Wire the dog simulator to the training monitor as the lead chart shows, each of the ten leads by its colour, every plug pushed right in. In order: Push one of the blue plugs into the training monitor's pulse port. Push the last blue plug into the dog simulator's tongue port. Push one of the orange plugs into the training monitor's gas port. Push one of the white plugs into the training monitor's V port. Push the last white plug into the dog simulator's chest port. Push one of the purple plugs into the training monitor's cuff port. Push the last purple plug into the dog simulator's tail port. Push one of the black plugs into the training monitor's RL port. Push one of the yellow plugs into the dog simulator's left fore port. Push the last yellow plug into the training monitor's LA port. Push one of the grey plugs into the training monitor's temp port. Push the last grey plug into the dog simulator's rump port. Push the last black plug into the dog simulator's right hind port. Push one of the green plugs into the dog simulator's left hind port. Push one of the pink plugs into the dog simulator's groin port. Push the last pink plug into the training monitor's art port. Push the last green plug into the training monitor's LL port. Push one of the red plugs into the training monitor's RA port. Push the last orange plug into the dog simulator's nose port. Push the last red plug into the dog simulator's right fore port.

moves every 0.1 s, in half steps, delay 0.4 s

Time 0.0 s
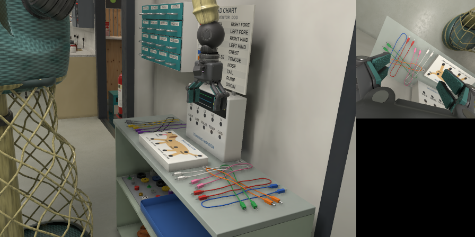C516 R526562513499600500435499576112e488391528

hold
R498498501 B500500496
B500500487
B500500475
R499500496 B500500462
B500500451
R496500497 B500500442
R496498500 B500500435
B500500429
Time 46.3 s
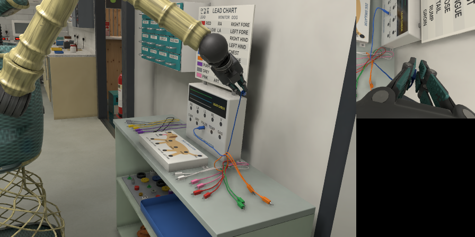C516 R555547531548561563573433510011e423457525

R447500571478456484500e472486528
R451508571478456484500e478488526
R455514571478456482500e482490526
R459518573480456480500e486494526
R461522575480454480500
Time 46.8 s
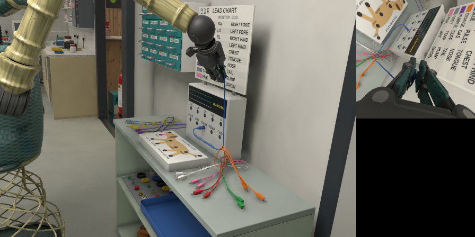C516 R536541549532571563546430555011e409449533

R465526571482456482500
R469528572482456482500
R467532571482456480500e498502528
R467534571484456480500e498502528
R465534567484456482500
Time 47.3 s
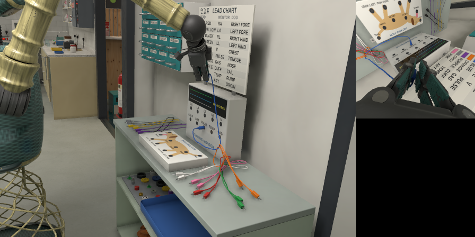C516 R524546569519578559503439579011e405447540

R465538563484456482500
R465542559486456482500
R463544557486454480500
R459548553486454480500e504504522
R457552547486454482500
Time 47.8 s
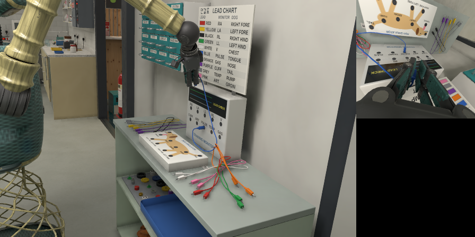C516 R515555588511585552458456580011e405447547

R457556541486454482500
R456562531486454482500
R454564523488454484500
R454566521488454484500
R452574519488456484500e518512512
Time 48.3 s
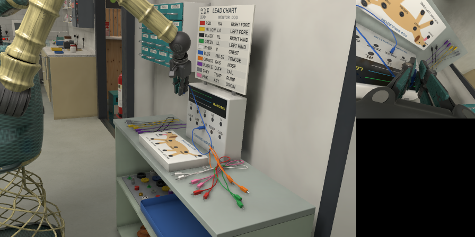C516 R504569603505590544421477557011e406448551

R450584521488460486500e524516518
R456590521492472490500e538522517
R466590519496484494500e548528515
R480580516e550532511
R494564512e546530509
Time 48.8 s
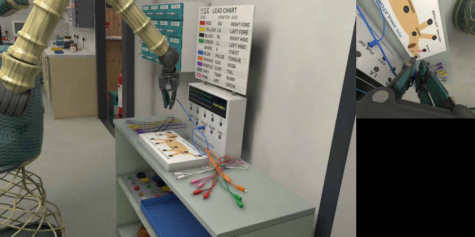C516 R493586609503593536403494522011e410451553

R498546506500500500500e536524505
R500532502e526518500
R500522500e518512498
R500512500e510508500
R498506500e504504500
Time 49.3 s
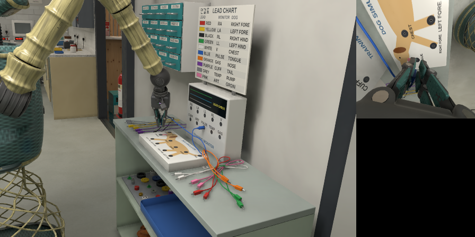C516 R485610614502595532400500508011e424459557

Re502502500
hold
hold
hold
hold
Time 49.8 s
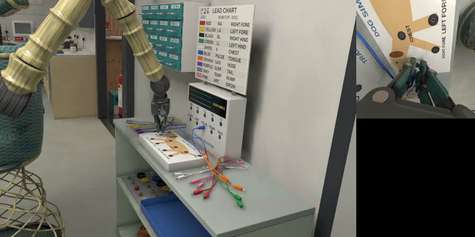C516 R485615614503595532400500508011e427461557

hold
R498500500
R494502500
R494506500502500500500
R496510502
R500510500
R500510500
R500510500
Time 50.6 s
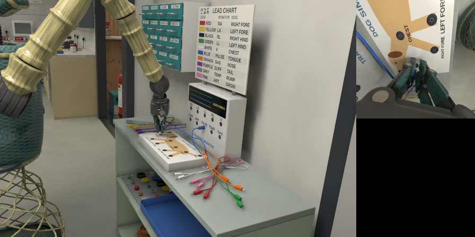C516 R484615614503595533400500508011e427461557

R500512502
R500514502
R500514502
R500516502
R500520502
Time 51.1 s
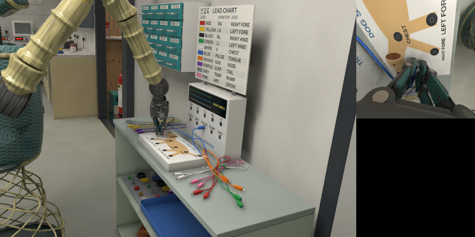C516 R484618614503594533400500508011e430463555

R500520502
hold
R500500502
hold
hold
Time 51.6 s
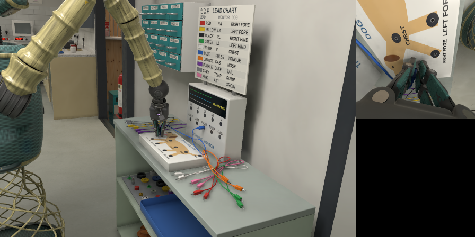C516 R484620614503594534400500508011e432464554

hold
hold
hold
hold
R500502502500500500516
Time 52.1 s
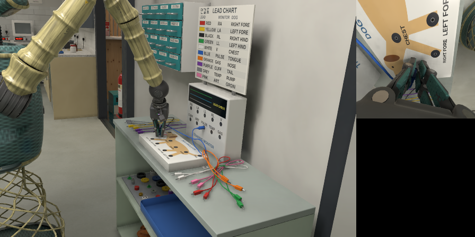C516 R484620614503594533400500508011e431464555

hold
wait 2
R498496500
R500490500
R500486500
R500490500
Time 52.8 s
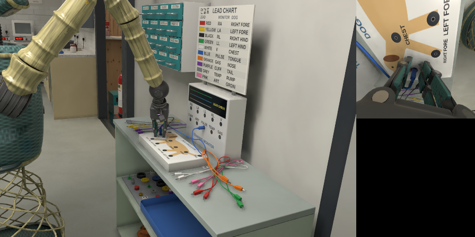C516 R484620614502594533400500508027e432465555

hold
hold
R498472494
R498442490
R498430490
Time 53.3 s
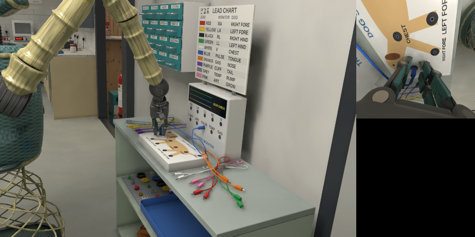C516 R484618614502594533400500508027e430463555

R498434490
R500438490e448468497
R498436488
R496434490
R500440490
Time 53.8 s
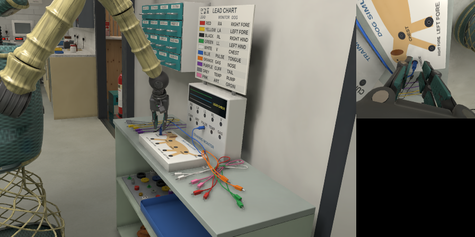C516 R484608612503594533400500508027e423458553

R502464494
hold
hold
hold
hold
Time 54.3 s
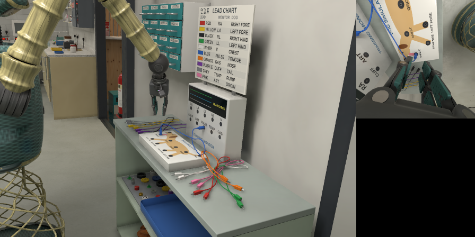C516 R484591609503594533400500508027e409450550

hold
hold
R502498498500500502500
R506498496500502504500e510504494
R512498492498504508500e520508486
R520498488498506514500e530512476
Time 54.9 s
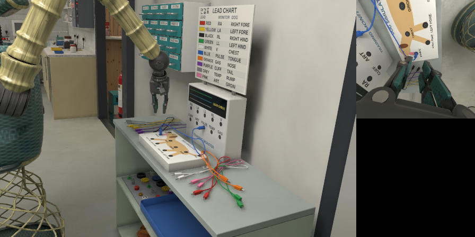C516 R484590609502594533400500508027e408449550

R528496480498508516500e540518469
R532498471494510518500e547522461
R539498459492514522500e551526455
R547498447488516522500e555532451
R553502433484518522500e559536447
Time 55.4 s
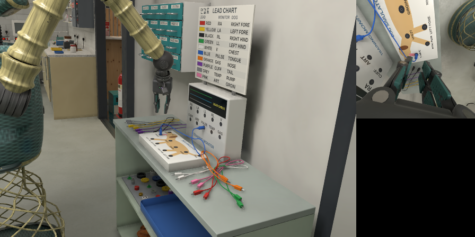C516 R488589607496595532401492512027e415452545

R557504421480522522500e559540445
R559508407476526522500e559546441
R564510393472528520500e557550439
R564512381468530517500e553552441
R560512373466532515500e549554443
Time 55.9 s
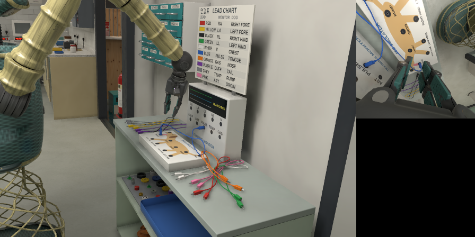C516 R500589592481595523407475528027e430461531

R554512369464532513500e545554443
R550514367464532511500e541552447
R544512373464532509500e535550453
R536512379464530507500e531548456
R528508392466526505500e525542462
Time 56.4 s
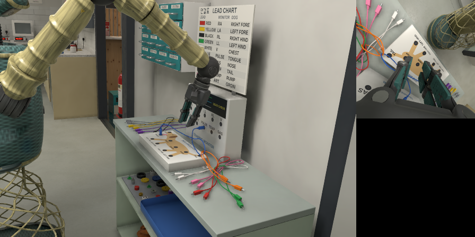C516 R517592560468595503425472560027e444475513

R519506408470524506500e519536468
R513504424476520504500e514528476
R509504444482512502500e510520484
R505502466488508502500e506512490
R500500488
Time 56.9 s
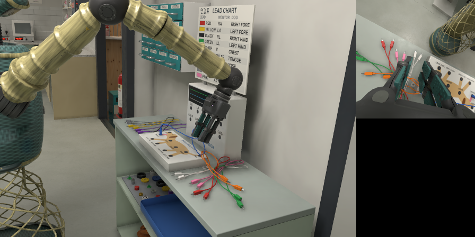C516 R527595529459590486446488583027e450486503

hold
hold
hold
R502500502
R516508506500506498500
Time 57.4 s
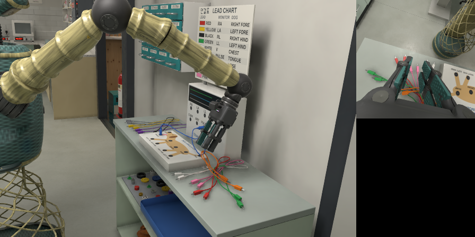C516 R530596515454586479457499590027e453491498

R532518514500514498503
R548532523500524500503
R562542529500534500540
R564542529500536500540
R556536525500532498540
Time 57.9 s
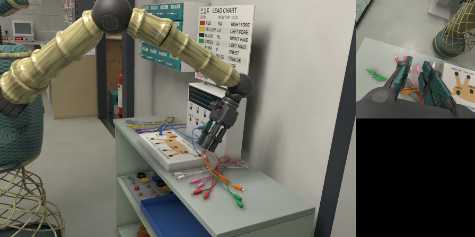C516 R531597516455587480459500591027e454492499

R536528519500520498540
R518520510500508498540
R506510506500504498540
R500502502500502498539
Re500502492
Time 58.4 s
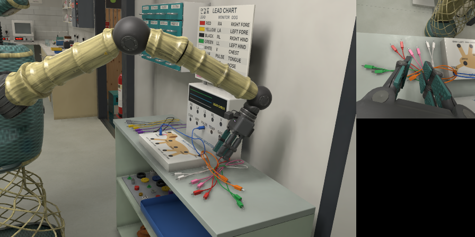C516 R548608523450587494488500599040e468510510

hold
hold
hold
R496500502502508494496
R494504502502518486490
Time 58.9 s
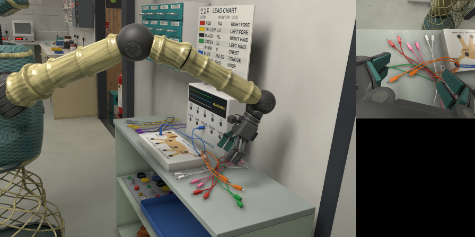C516 R549610524451587495490500600112e469512510

R492502500504526480500
R492502502506532476494
R492502502508538474500
R494502502508544476493
R494502502510546478500
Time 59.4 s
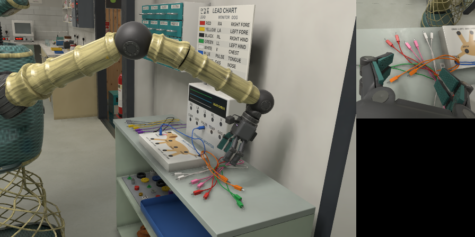C516 R549611524457590500499500600102e465507504

R494502502512546478494e459470443
R496502502512546480500
R496502504512546484494
R498504504514548486500
R498502502514548488493
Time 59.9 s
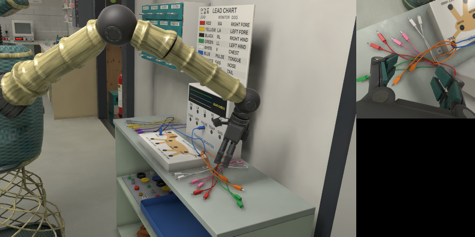C516 R547612525479596518533490594088e456498493

R498500502516548490500e469484465
R498500504516548490494
R498502504516548490500
R498502504516546492495
R500502502518546494500
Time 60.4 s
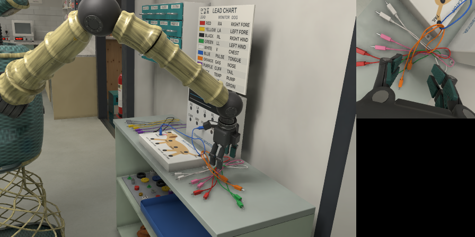C516 R547613525505594534568472568067e447492483

R500502502518548494500
R500500502518548494500
R500500504518548494500
R500500502520546496500
R500502500520546496500
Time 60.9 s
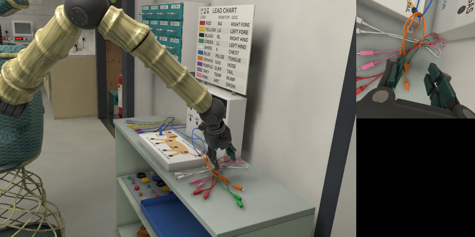C516 R547614526529587540588459525056e440488477

R500502500520548494500
R500500502520546494500
R500500502520546494500
R500502500520548494500
R500502500520546494500e502512490
